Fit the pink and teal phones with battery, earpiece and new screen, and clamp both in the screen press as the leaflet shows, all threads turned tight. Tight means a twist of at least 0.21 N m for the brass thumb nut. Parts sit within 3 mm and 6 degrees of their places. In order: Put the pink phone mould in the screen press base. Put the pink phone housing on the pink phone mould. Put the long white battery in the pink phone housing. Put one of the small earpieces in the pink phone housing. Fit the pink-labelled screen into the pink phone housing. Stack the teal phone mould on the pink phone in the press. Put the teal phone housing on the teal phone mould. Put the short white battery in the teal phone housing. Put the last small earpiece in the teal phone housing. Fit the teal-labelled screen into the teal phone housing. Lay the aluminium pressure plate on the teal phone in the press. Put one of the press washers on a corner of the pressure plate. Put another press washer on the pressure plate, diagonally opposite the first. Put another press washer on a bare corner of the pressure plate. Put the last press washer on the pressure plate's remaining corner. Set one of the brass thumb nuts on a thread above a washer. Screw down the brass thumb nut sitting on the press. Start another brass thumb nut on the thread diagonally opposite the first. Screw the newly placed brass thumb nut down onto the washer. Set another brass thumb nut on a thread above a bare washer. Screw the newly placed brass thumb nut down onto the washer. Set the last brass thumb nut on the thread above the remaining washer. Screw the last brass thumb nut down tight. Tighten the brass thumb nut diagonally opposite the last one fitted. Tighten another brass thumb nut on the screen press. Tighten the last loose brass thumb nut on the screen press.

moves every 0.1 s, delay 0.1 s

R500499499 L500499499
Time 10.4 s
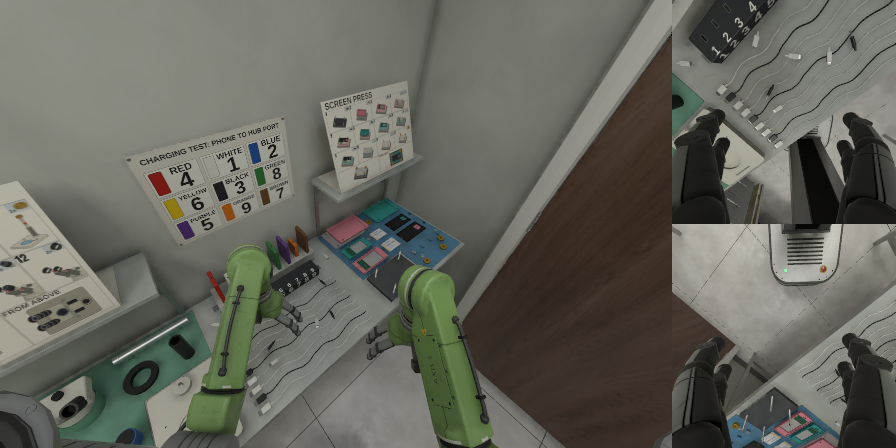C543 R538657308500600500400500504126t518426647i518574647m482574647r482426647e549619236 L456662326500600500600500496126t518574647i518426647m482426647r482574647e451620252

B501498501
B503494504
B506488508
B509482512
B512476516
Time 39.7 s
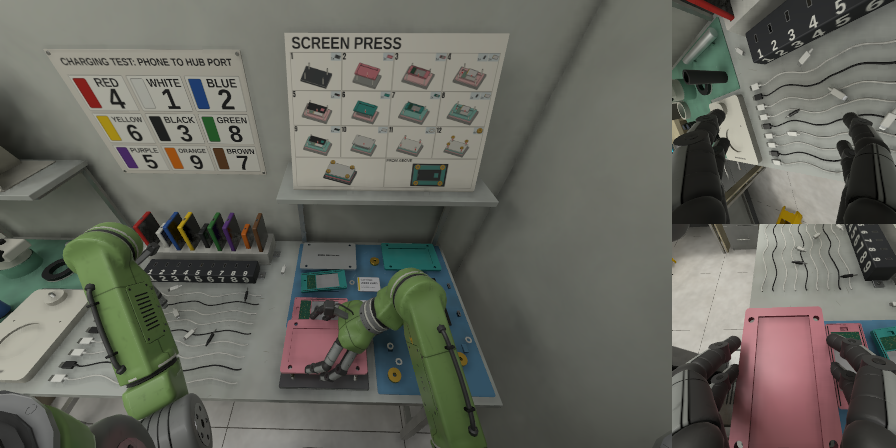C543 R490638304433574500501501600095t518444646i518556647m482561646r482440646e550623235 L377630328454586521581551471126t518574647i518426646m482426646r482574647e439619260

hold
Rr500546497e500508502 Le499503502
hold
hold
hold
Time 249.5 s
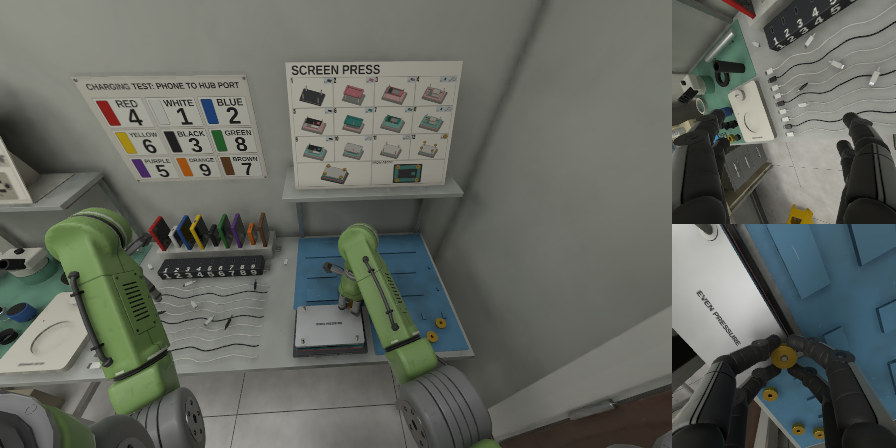C543 R512660340500600500559500581006t519489647i518511647m482511646r482489647e538611269 L377622328454586521582550471126t518574647i518426646m482426646r482574647e439611260

R501500499500558500500m500498499r500501499e500500500
R501500499501558500500e500500500
R501499499501554500500
R500499499500534500500t499501499
R501500499500513500500
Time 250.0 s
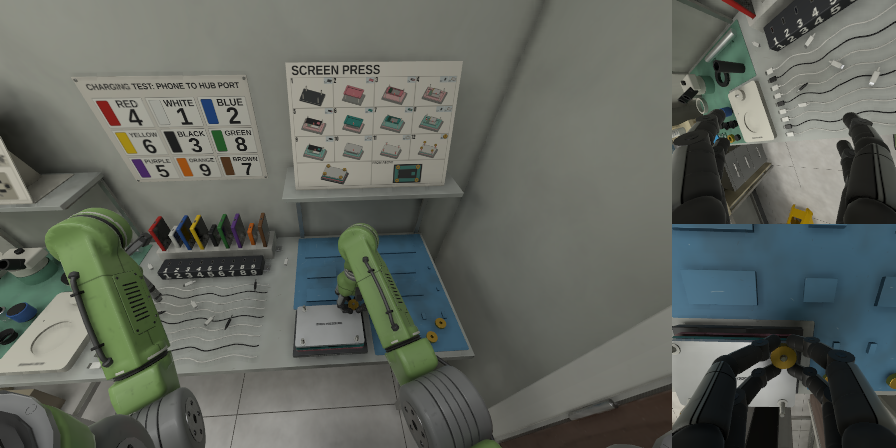C543 R512660340500600500600500495006t519489647i518511647m482511646r482489647e538609268 L377622328454586521582550471126t518574647i518426646m482426646r482574647e439612260

Rm500498500
hold
Rt500497500i500504500m500501500r500498500
R500499499500499500500t500495500i500506500m500504500r500495500
R500499499500497500500t500494500i500507501m500505500r500495500
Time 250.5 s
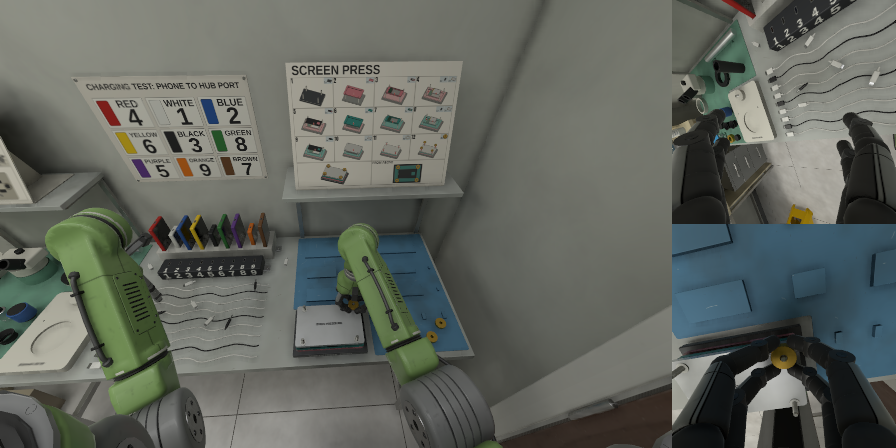C543 R512660340500600500600500490011t518487646i518513647m482512646r482487647e538609268 L377622328454586521582550471126t518574647i518426646m482426646r482574647e439612260

R501499499500493500500i500504500m500505500r500495500
R501500499500486500500t500499500i500501500m500503500r500498500
R501500499500469500500t500501500m500501500
R501499499500452500500i500499500r500501500e499511503 Le500499500
R501499499500444500500
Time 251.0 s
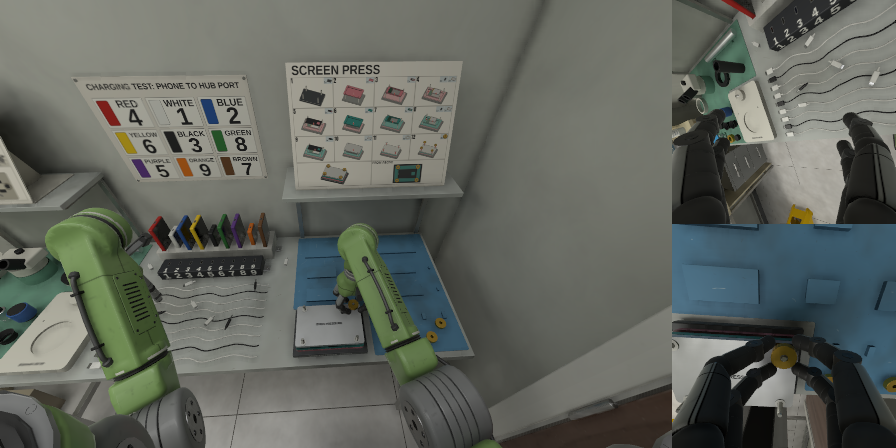C543 R512660340500600500594500534017t518484646i518517647m482516646r482483647e538611268 L377622328454586521582550471126t518574647i518426646m482426646r482574647e439611260

R501499499500443501500
R500499499500443501500
R501499499500442500500e499512504 Le500499500
R501499499500442500500
R501500499500442500500
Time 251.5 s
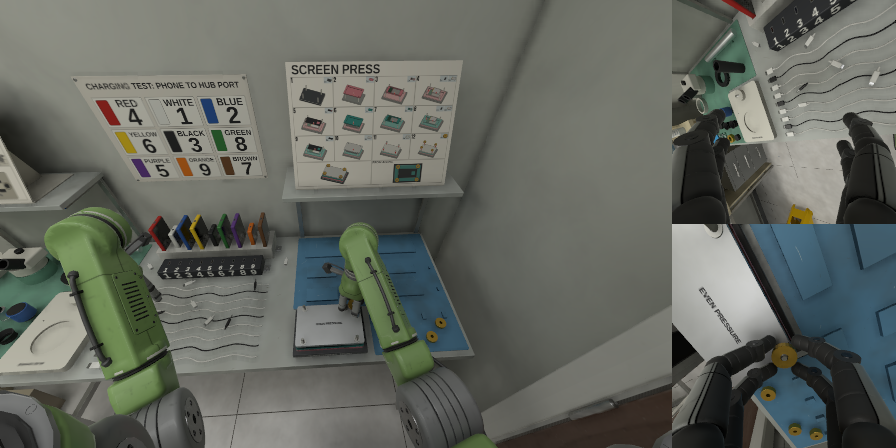C543 R512660340500600500517500598016t518484646i518516647m482516646r482484647e538617270 L377622328454586521581550471126t518574647i518426646m482426646r482574647e439611260

R501500499500443500500
R500499499500443500500e499502503
R500499499500443500500e499498502
R501500499500442500500e500498501
R501500499500442500500
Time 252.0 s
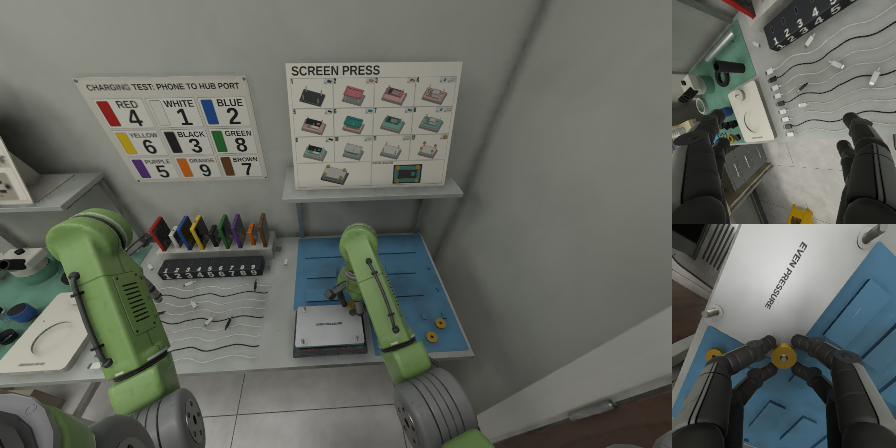C543 R511661340500600500423500564016t518484646i518516647m482516646r482484647e537619270 L377623328454586521582550471126t518574647i518426646m482426646r482574647e439611260

R501500499500442500500e500499501 Le500501501
R500499499500443500500
R501499499500443500500
R501499499500442500500
R501499499500442500500
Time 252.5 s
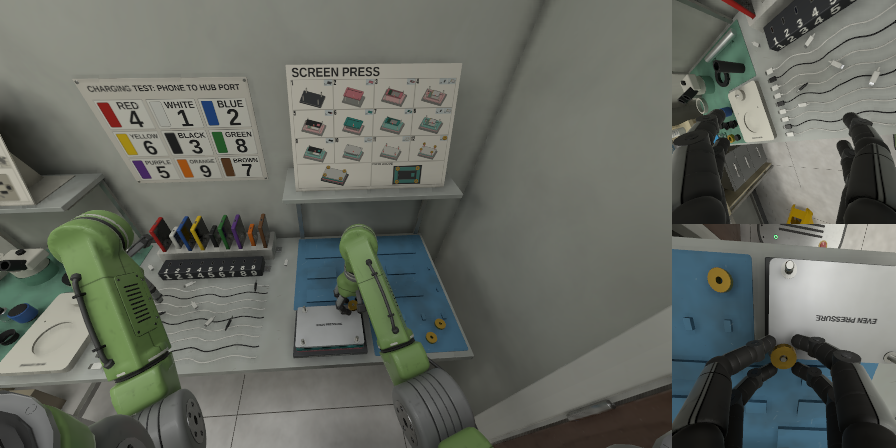C543 R512661340500600500406500465016t518484646i518516647m482516646r482484647e537622271 L377623328454586521582550471126t518574647i518426646m482426646r482574647e439612260

R501499499500443500500
R501499500501443500500
R501500499500443500500
R500500499500443500500
R500499499500442500500
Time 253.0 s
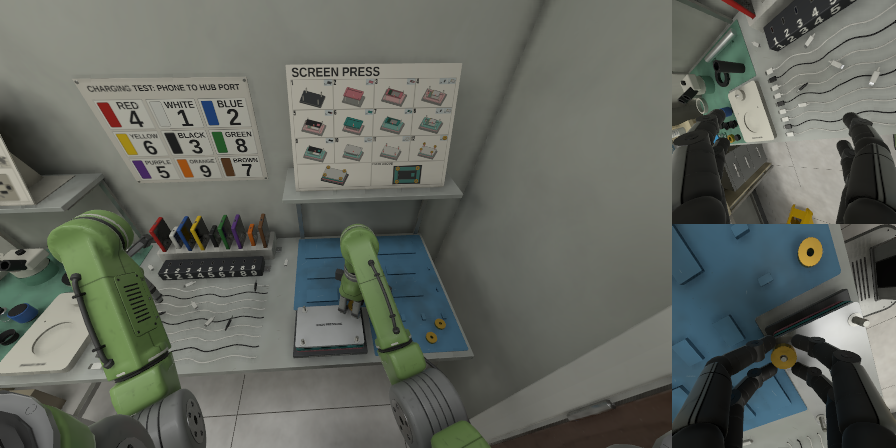C543 R512661340500600500483500401016t518484646i518516647m482516646r482484647e537626272 L377623328454586521582550471126t518574647i518426646m482426646r482574647e439612260

R501499499500442500500
R501499499500443500500
R501499499500443500500
R501499499500443501500
R501500499500446501500
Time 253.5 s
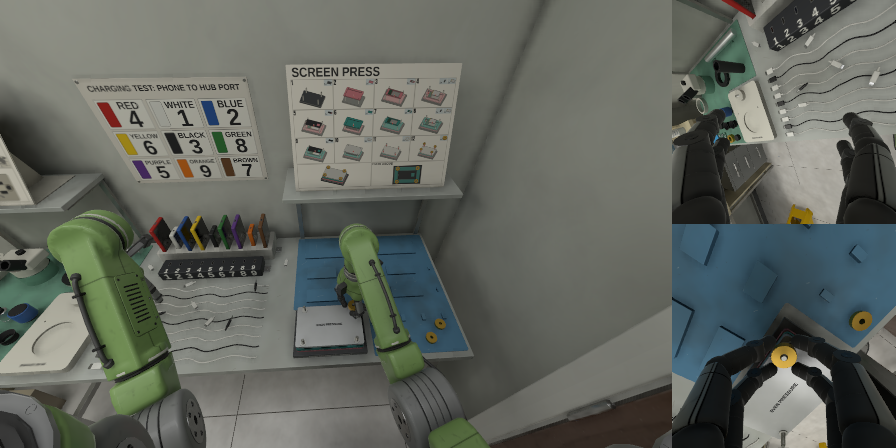C543 R512661340500600500577500437016t518484646i518516647m482516646r482484647e536626272 L377623328454586521582550471126t518574647i518426646m482426646r482574647e439612260

R501500499500466500500
R501499499501487500500
hold
R501499499500500500500
hold
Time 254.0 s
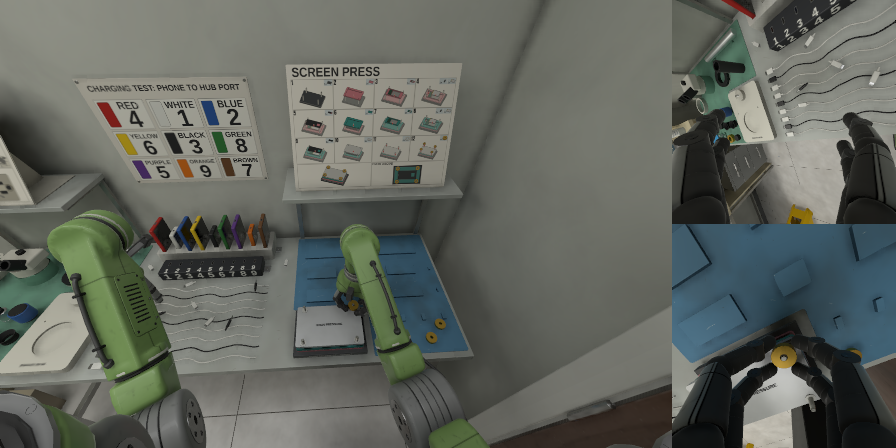C543 R512661340500600500593500463016t518484646i518516647m482516646r482484647e537627272 L377623328454586521582550471126t518574647i518426646m482426646r482574647e439612260

hold
R500500499500501500500t500502500i500497500m500498500r500503500
R500500499500503500500t500504500i500495500m500495500r500505500
R501499498500508500500t500505500e501495498 Le500501501
R501499498500515500500t500502499i500496498m500496498r500504498
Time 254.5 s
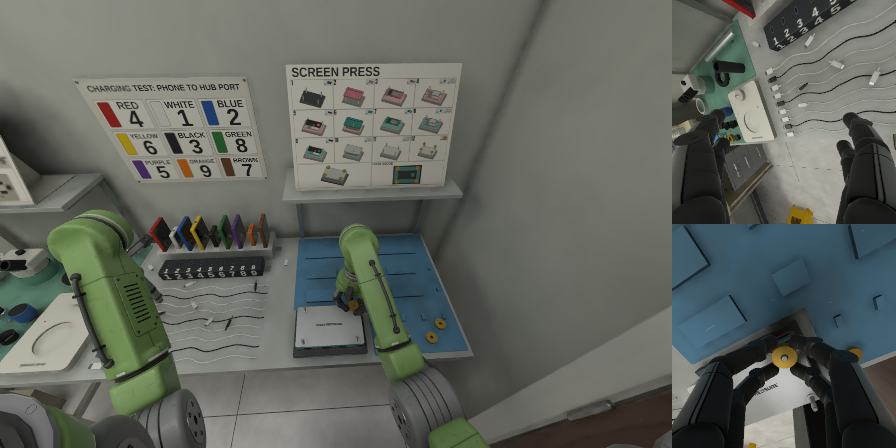C543 R512662340500600500591500458009t518487646i518513647m482513647r482488647e537626272 L377624328454586521582550471126t518574647i518426646m482426646r482574647e439613260

R501499499500531500500t500506497i500490496m500491496r500509496
R501500499500547500500
R501499499501556500500t500507498i500491497m500492497r500508497
R500499499501557500500t500507498i500491497m500491497r500509497
R500499499500557500500t500507497i500489495m500489496r500511496
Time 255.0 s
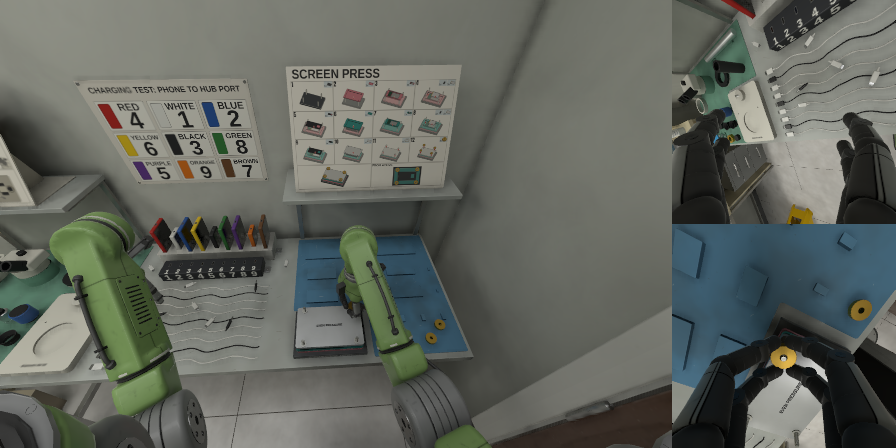C543 R512662340500600500532500405002t519490645i518509645m482509645r482491645e537622270 L377624328454586521582550471126t518574647i518426646m482426646r482574647e439613260

R501499499500558500500t500508496i500488494m500488495r500512495
R501499499500558500500i500488494
R501499499500558500500t500507497i500489495m500490495r500510495
R501499499500558500500
R501499499501557500500t499508497i500488495m500489495r500511495
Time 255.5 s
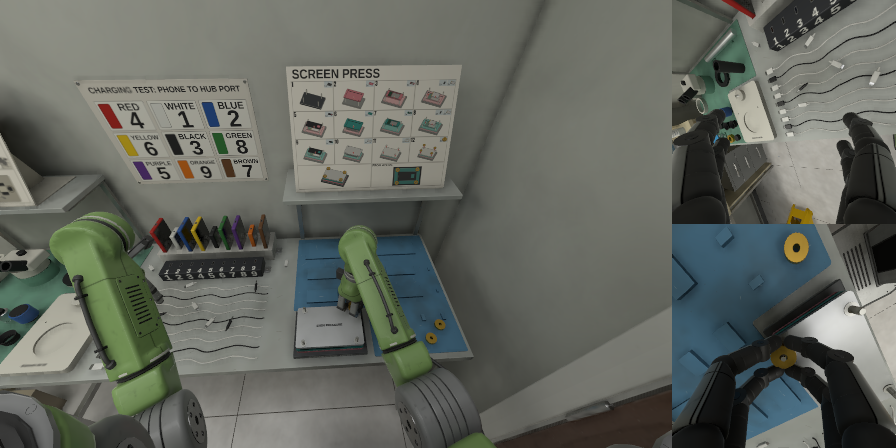C543 R512662340500600500433500426001t519491645i518508645m482508645r482492645e538616269 L377624328454586521582550471126t518574647i518426646m482426646r482574647e439613260

R501499499500557500500
R501499499500558500500
R501499499500558500500e500496500
R501499499500558500500t499506498i500491496m500491497r500509497
R501499499500557500500t499505498i500492497m500492497r500508497e500498500
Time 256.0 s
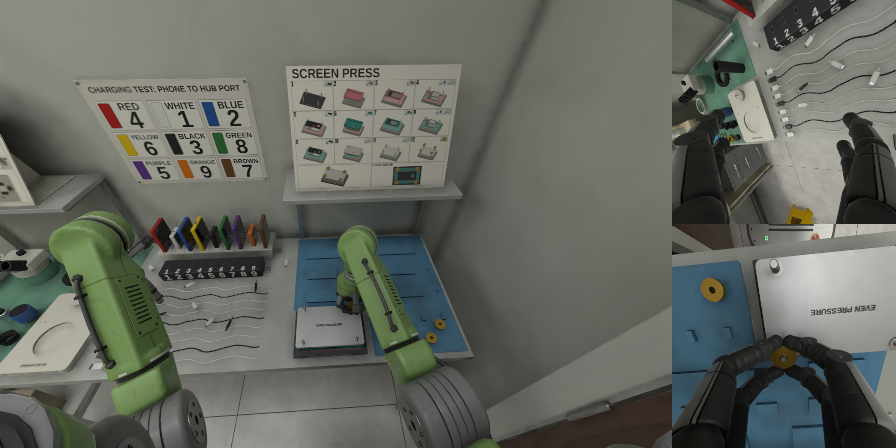C543 R512662340500600500402500521000t519492645i518507645m482508645r482493645e538611268 L377624328454586521582550471126t518574647i518426646m482426646r482574647e439613260

R501499498500558500500t499504499i500493498m500493498r500507498e500501501
R501499498500558500500t499503499i500495498m500495498r500505498e500503501
R501499499500558500500t499502500i500496499m500496499r500503499e500502500 Le501497499
R501500499500557500500t500501499i500497498m500497499r500502499e500502500
R501500498500558500500t500501499i500498499m500498499r500501499
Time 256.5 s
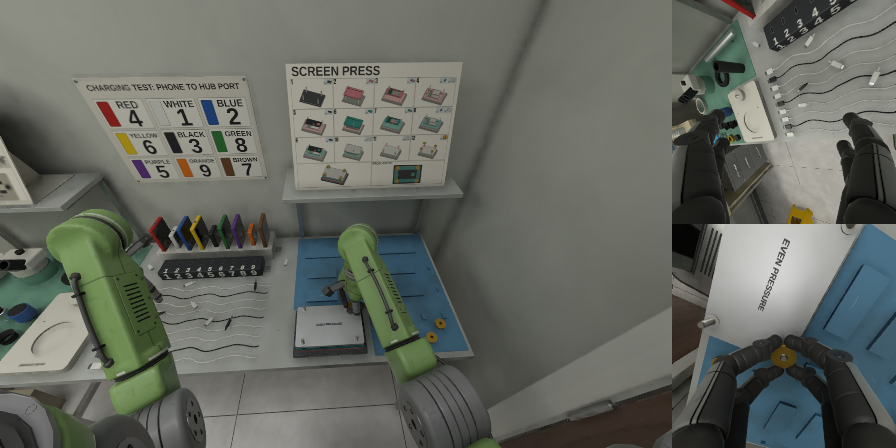C543 R512661340500600500469500595002t519490646i518508646m482509646r482492646e538611268 L377623328454586521581550471126t518574647i518426646m482426646r482574647e439612260

R501500498500558500500t499500500i500499500m500499500r500501500e500500500 Le500500501
R501500499501558500500t499500500r500500501
R501500499501558500500i500498499r500501500e500502500 Le500499500
R500500498500558500500r500501500e500502500
R500500499500557500500i500499499r500500499e500503501
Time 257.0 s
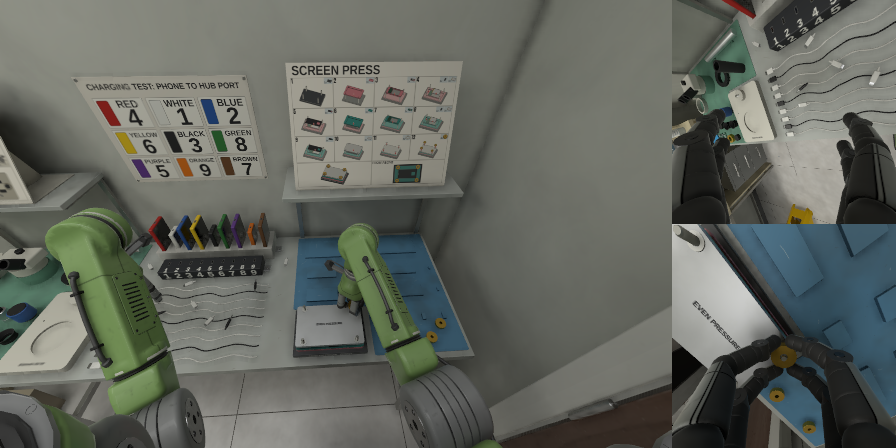C543 R512661340500600500568500573004t519490646i518509646m482510646r482491646e538610268 L377623328454586521582550471126t518574647i518426646m482426646r482574647e439611260

R501500499500558500500m500499500r500499500e500500501
R501500499500558500500t500500501i500499500
R500500499500554500500e500496499 Le500499500
R500500499501534500500r500501500
R500500499501513500500
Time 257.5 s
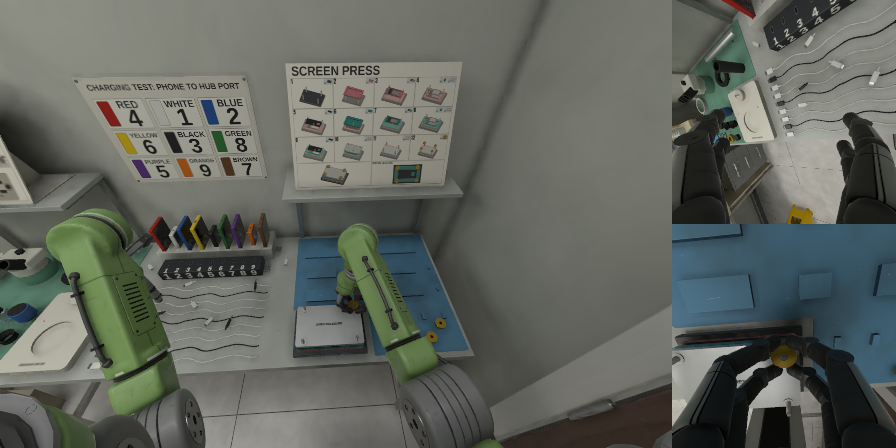C543 R512661340500600500600500491004t519489647i518510646m482510646r482491646e538610268 L377623328454586521582550471126t518574647i518426646m482426646r482574647e439611260

Rt500500499r500500501
R501500499r500499500
Ri500499500
R501500499500499500500t500500501i500499500m500500499r500500499
R500500499500497500500i500501500m500501500
R500500499500493500500t500499500i500502500m500502500r500499500
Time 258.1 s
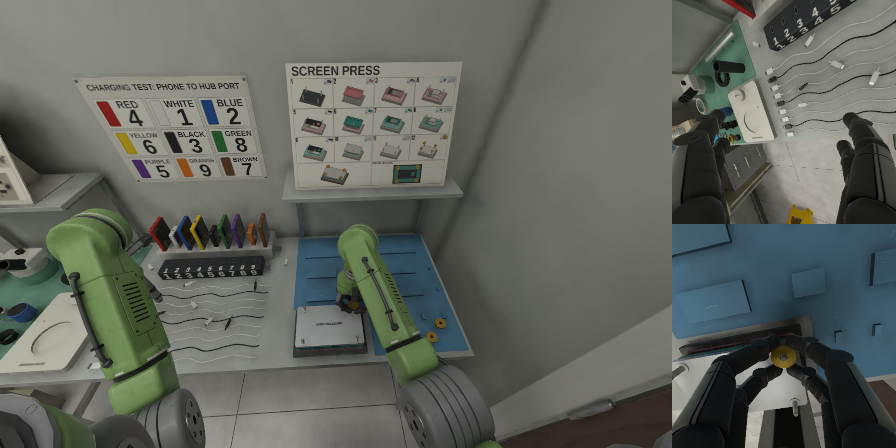C543 R512661340500600500600500491005t519489647i518510647m482510646r482490646e538610268 L377623328454586521581550471126t518574647i518426646m482426646r482574647e439611260

R501499499500486500500t500498500i500503500m500503501r500498501
R501499499500469501500t500497500i500503500m500503501r500497501
R501500499500453501500t500495500i500505500m500505500r500494500
R501500499500444500500i500504500r500494500e499513503 Le500499500
R500499499500442500500m500502500r500496500
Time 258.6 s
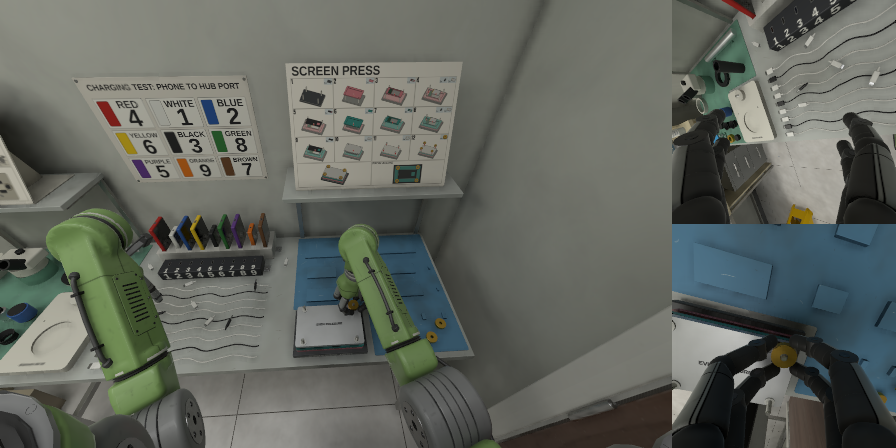C543 R512661340500600500586500552015t519484647i518515647m482515646r482485646e538613268 L377623328454586521582550471126t518574647i518426646m482426646r482574647e439611259

R500499499500442500500t499500499i500501500m500501500r500499500
R501500499500443500500t499501500
R501500500500443500500e499512504 Le500499501
R501500499500442500500
R501499499500442500500
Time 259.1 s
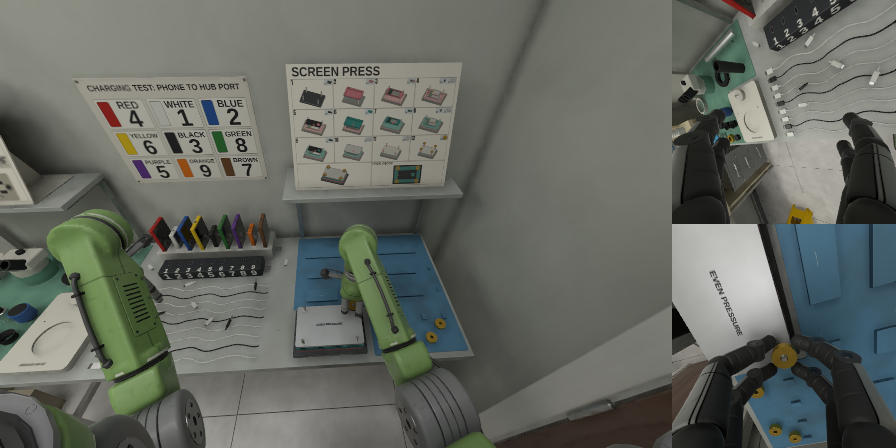C543 R512662340500600500497500600016t518484647i518516647m482516646r482484646e537619270 L377623328454586521582550471126t518574647i518426646m482426646r482574647e439611259

R501499499500443500500e499503502
R501500499500442500500
R501500499500442500500e499500502
R500500499500442500500e500497501 Le499504503
R500499499500443500500
